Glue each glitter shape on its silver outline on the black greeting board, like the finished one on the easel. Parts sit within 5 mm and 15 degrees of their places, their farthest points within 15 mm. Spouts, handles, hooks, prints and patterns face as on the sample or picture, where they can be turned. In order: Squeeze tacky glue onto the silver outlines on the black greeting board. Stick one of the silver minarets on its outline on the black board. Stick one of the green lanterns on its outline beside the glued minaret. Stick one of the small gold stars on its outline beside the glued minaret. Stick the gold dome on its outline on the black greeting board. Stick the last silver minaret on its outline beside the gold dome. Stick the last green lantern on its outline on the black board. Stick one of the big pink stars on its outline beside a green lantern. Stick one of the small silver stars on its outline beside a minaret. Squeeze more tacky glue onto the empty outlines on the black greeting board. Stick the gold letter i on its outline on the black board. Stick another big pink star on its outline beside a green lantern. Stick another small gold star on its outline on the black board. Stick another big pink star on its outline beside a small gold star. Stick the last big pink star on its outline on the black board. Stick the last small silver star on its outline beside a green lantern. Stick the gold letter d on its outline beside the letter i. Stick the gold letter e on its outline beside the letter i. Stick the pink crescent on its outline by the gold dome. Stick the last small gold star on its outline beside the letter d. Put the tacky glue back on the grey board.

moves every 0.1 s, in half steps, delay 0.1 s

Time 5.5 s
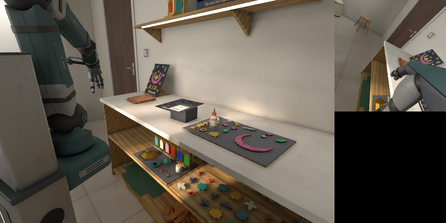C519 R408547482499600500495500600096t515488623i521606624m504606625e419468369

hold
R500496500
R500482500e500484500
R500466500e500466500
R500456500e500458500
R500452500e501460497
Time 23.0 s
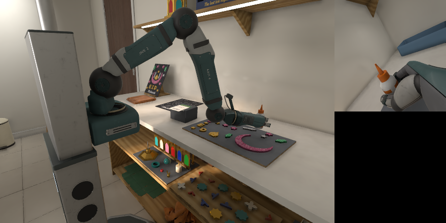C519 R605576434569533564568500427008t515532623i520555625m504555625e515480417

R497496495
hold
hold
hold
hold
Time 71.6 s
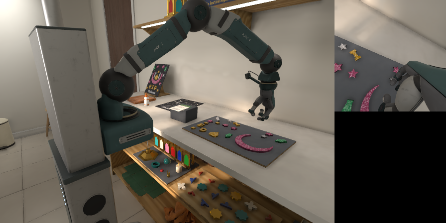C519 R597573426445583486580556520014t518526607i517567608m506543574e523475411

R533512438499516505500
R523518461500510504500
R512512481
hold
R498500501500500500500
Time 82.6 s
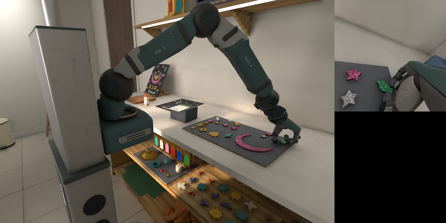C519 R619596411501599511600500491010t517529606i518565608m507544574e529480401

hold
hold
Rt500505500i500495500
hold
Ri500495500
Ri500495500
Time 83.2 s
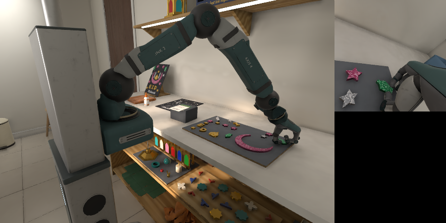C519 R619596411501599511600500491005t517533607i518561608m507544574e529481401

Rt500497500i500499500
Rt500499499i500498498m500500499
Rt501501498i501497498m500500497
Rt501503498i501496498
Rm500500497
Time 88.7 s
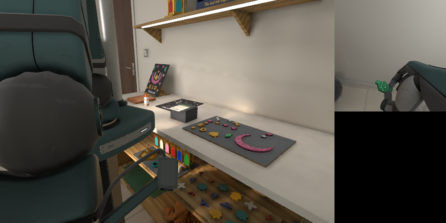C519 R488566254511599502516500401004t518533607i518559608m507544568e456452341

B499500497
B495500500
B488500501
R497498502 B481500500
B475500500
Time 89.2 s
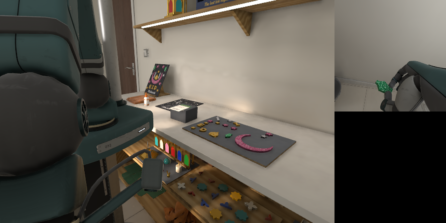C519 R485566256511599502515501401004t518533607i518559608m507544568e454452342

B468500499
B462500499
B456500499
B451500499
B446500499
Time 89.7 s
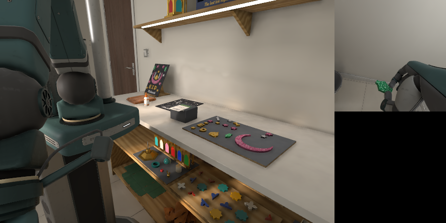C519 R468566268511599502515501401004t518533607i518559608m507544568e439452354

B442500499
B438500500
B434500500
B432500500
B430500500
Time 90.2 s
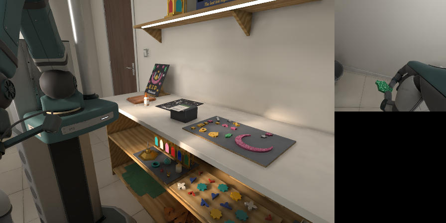C519 R441566289511599502515500401004t518533607i518559608m507544568e413452374

B429500500
B428500499
B429500499
B430500500
B431500500
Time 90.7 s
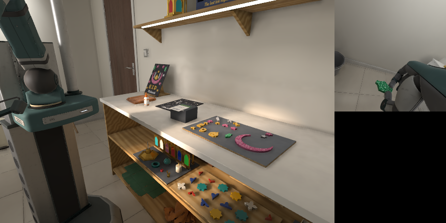C519 R410566313511599502514500401004t518533607i518559608m507544568e382452398

B432500500
B435500500
B439500500
B443500500
B448500500
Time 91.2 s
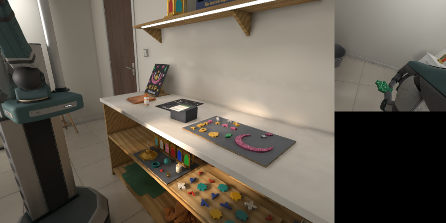C519 R382566335511599502514500401004t518533607i518559608m507544568e353452420

B453500500
B458500500
B463500500
B469500500
B476500500
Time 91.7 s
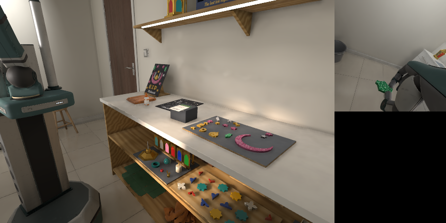C519 R363566349511599502514500401004t518533607i518559608m507544568e333452435

B483500500
B490500500
hold
B501500505
B504500512
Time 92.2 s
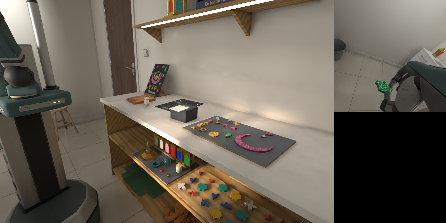C519 R357566353511599502514500401004t518533607i518559608m507544568e326452440

B507500521
R501500502 B509501528
B511501535
B513501541
B516501547
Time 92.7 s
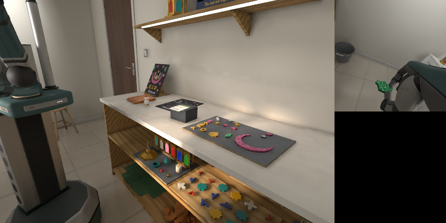C519 R375566357511599503524500403004t518533607i518559608m507544568e333452440

R502500499 B518501554
B520501560
R501500502 B521502564
B523502568
B524502571
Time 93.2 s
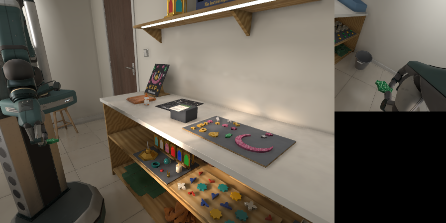C519 R411566370510599505545500411004t518533607i518559608m507544568e351452442

B525502574
R501500502 B526502577
R501500502 B526502579
B527503581
B527503582
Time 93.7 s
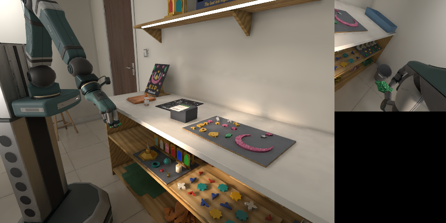C519 R453566401508599508570501428004t518533607i518559608m507544568e374452451

B527503580
B527503578
B526502577
B525502574
B524502573
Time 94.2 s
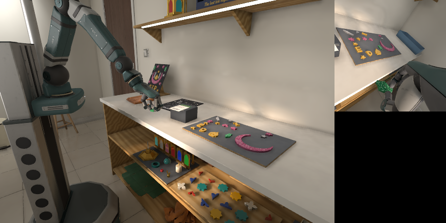C519 R486566443505599510588501453004t518533607i518559608m507544568e395452468

B523502570
B522502565
B520502560
B518502555
B516502550
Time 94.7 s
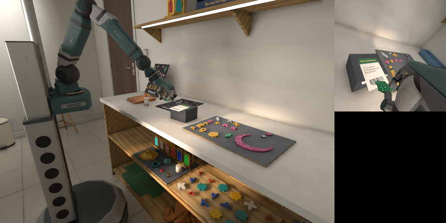C519 R502566485502599511597501477004t518533607i518559608m507544568e408452486

R500500500 B514502542
B511502536
B509501530
R499498498 B507501523
B505501516
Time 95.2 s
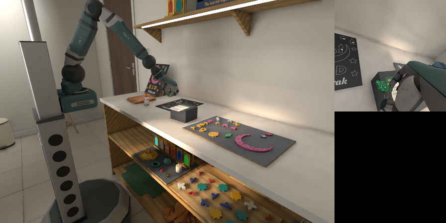C519 R505566509501599511600500491004t518533607i518559608m507544568e413452498

hold
hold
R502476508 B500500500
R508460525502496499500
R520480560504492500500
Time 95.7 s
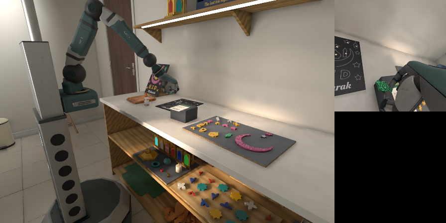C519 R506563513501599511600500493004t518533607i518559608m507544568e413452501

R535510593506490499500
R539532609507488500500
R539538612509490499500
R536538611509492499500t499502499
R536540611509492499500i501495498
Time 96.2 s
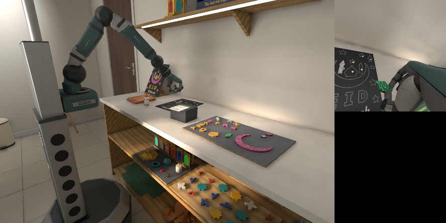C519 R516567539499599517600500502004t518533607i518559608m507544568e421457508

R538542610508492498500i501495497m500500499
R537542613508492498500t500503498m500500498
R536540611509494499500
R536540611509496499500m500500498
R538540610509496499500
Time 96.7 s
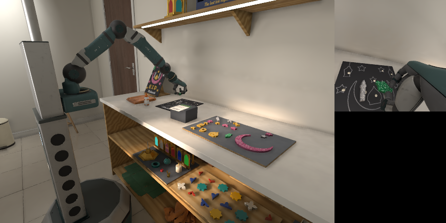C519 R526578569498597524600500509004t517533607i518559608m507544566e434472522

R537540609509496499500
R532538597509498499500
R525536578507498500500
R516536551
R509532527
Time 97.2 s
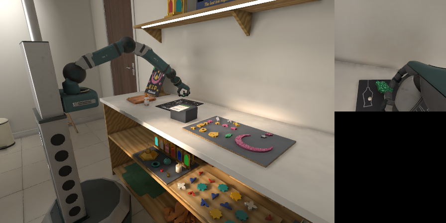C519 R535589594496595530599501512004t517533607i518559608m507544565e442491535

R504520511t500502499
R501506502502500499500t500501499i501496498m500500501
Rm500500502
hold
Rm500500502
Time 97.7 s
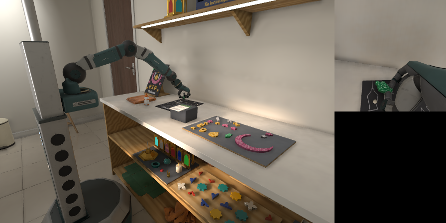C519 R535592596496595531599500512004t517532607i518559608m507544566e444497537

R502506499503504501500
R502512499504506500500
R502516499
R499514498
R500512500
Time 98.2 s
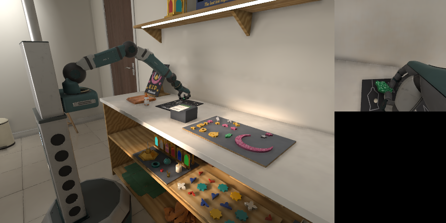C519 R536595596497594533600500510004t517532607i519559608m507544568e444498537

R500510500
hold
hold
hold
R500500500495494499500
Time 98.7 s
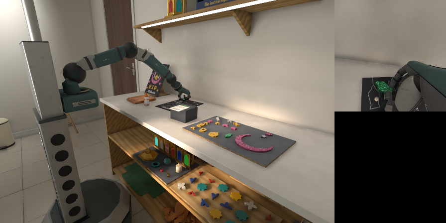C519 R536596596497594533600500510004t518533607i519559608m507544568e445499537

R500500500490488499500
R500500500487486498500
R497500499490488499500
hold
R500500500
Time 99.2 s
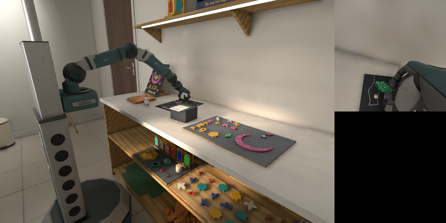C519 R535597596495597524598500519004t518532607i519559608m507544568e445500537

hold
hold
Ri500497499
Ri500499500
Rt500499500i500501500
Rt500496501i500503499
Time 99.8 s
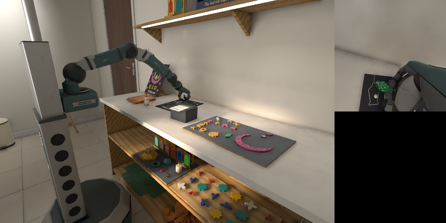C519 R535597596495597524598500519004t518533607i518559608m507544568e445500537

Rt500494501i500505499
Rt499493500i499508500m500500503
Rt500497499i499506500m500500505
Rm500500505
Rm500500504
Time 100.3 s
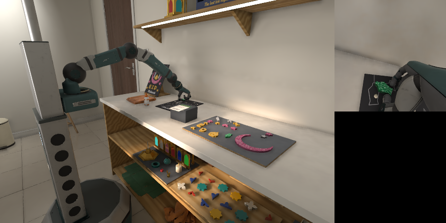C519 R535597596495597524598500519014t517526607i518566608m507544570e445500537

Rt500501500
hold
hold
R496500500
R493502500
R491502496
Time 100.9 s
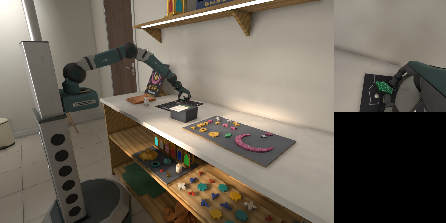C519 R535597596495597525598500519014t517527607i517567608m507544574e445500537

R491502493
R490502492
R489500490
R489498490
R489500493
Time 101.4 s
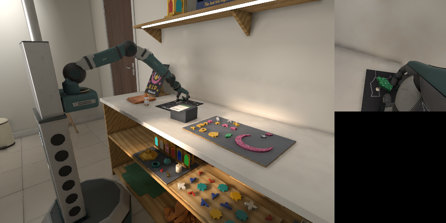C519 R532597594496597525598500519014t517527607i517567608m507544574e444497537

R488500496
R485500498498498501500
R485500502
R486500504500498500500
R488500507
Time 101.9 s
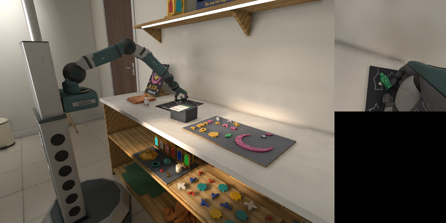C519 R528597593495597524598500520014t517527607i517567608m507544574e443494536

R489500509500498500500
R489500509
R490500511500498500500
R492498510
R494500506
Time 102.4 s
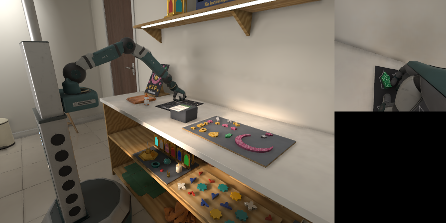C519 R526597595495597524598500522014t517527607i517567608m507544574e441493537

R498500504
hold
hold
hold
R501474490t500502499i500498499
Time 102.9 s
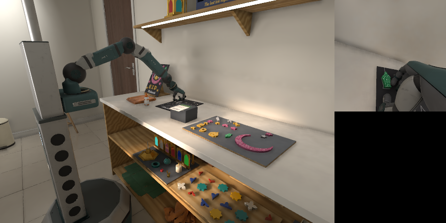C519 R525597596495597524598500522014t517527607i517567608m507544574e441493538

R505448476t500506498i501494498m500500498
R511436444497504499500t500503499i500497499m499500500
R518436417496508500500t501507498i501494498m500500498
R522438401495510499500t500498501i499502501m500500501
R523444393495510499500
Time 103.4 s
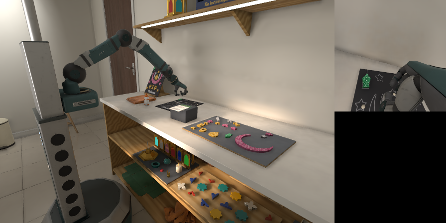C519 R528583582497597522598499518006t518532605i518562606m506544573e438482531

R523450391493510500500m500500502
R525454390494512501500i500501501
R526460387496512500500
R524466383495512499500
R525472382495512499500
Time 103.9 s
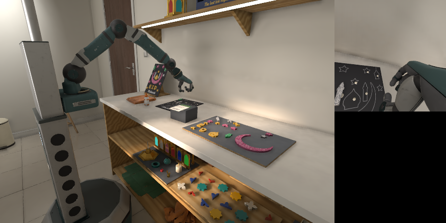C519 R534570552500598518600499507011t517529606i518565608m506544574e435472517

R527476381494514501500
R526484380494514501500
R525488378496514500500
R525492378496514500500
R526496380494514501500
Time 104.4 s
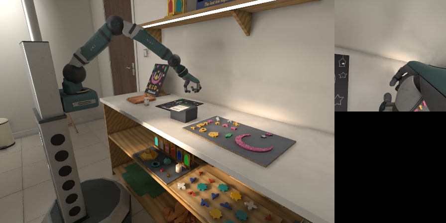C519 R541565520501599513600500493011t517529606i518565608m506544574e435469505

R526504380494512501500
R526510380493512500500
R523520379496512500500
R522532384496512500500
R522552396496510500500
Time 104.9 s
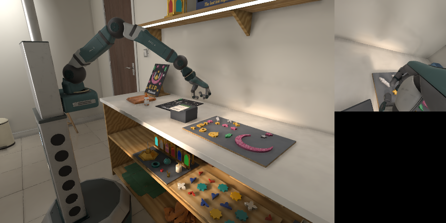C519 R548568488501600508598500481011t517529606i518565608m506544574e440473493

R518572410494506501500
R513578432496504500500
R509574453496502500500
R504560472
R501544486
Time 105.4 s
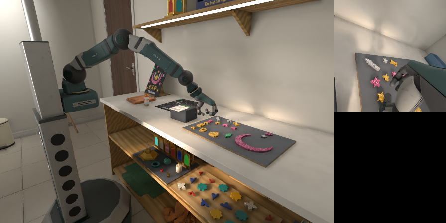C519 R552587469500600504597501477011t517529606i518565608m506544574e448487484

R500524493
hold
hold
hold
R498506501
R496512500
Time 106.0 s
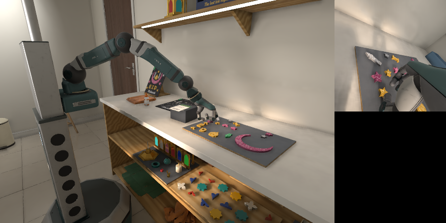C519 R552591468501600503597500477011t517529606i518565608m506544574e450491483

R497516499
R499516498502502499500
R500514500
R498510501
hold
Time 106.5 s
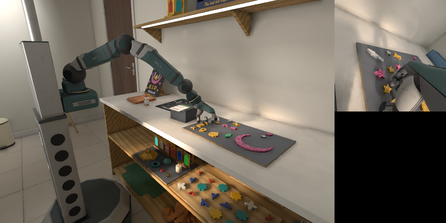C519 R552596468501600504597500476011t517529606i518565608m506544574e451493483

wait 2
Rt500505500i500495500
hold
Ri500495500
Ri500495500
Ri500495500
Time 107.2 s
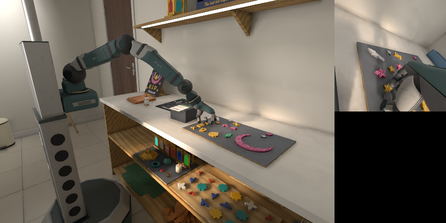C519 R551596468501600504597500476004t517533606i518561608m506544574e451493483

Rt500497500i500499499
Rt501500499i501498498m500500498
Rt501502498m500500497
Rt500502499i500498499
Rm500500497
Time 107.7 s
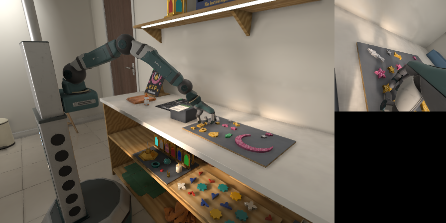C519 R551596468501600504597500476004t518532606i519558607m506544573e451493483

Rm500500497
Rm500500497
hold
R501484502
R501458506500498500500
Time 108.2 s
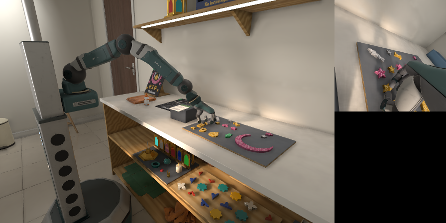C519 R551596468501600504597500476003t518533606i518559608m507544569e451493483

R503430524498494501500
R506410550498490501500
R507408575498486501500
R506418592500484500500
R502442606500482500500
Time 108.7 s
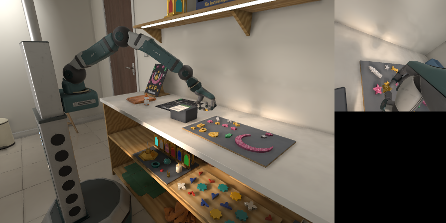C519 R553577478500600503599500483003t518533606i518559608m507544568e446483488

R499470619498480501500
R494496627498478501500
R490514627498478501500
R489524626499478498500
R488532624499478498500
